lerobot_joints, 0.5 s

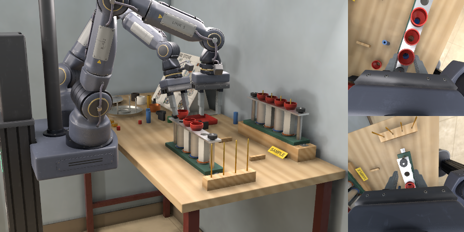R joints -7 9 -30 98 -15 67 83, 391 -394 205, 0 0 -100, -99 16 0, 44. L joints -43 45 4 92 -10 41 -22, 395 -173 151, 8 -33 -94, -97 -26 1, 44. Torso joints 506. Base. Camera -265 -1573 549, 40 88 -26, 91 -41 0
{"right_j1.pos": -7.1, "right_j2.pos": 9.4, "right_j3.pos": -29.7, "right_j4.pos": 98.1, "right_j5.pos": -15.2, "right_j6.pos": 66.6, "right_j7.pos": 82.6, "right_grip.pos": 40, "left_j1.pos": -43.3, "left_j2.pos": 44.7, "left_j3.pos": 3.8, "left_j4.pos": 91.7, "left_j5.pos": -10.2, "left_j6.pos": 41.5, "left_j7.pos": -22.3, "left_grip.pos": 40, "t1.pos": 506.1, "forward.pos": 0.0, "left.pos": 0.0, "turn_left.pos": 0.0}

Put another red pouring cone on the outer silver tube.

{"right_j1.pos": -7.1, "right_j2.pos": 9.4, "right_j3.pos": -29.7, "right_j4.pos": 98.1, "right_j5.pos": -15.2, "right_j6.pos": 66.6, "right_j7.pos": 82.6, "right_grip.pos": 40, "left_j1.pos": -43.2, "left_j2.pos": 45.2, "left_j3.pos": 3.4, "left_j4.pos": 92.8, "left_j5.pos": -10.6, "left_j6.pos": 39.4, "left_j7.pos": -21.9, "left_grip.pos": 31, "t1.pos": 506.1, "forward.pos": 0.0, "left.pos": 0.0, "turn_left.pos": 0.0}
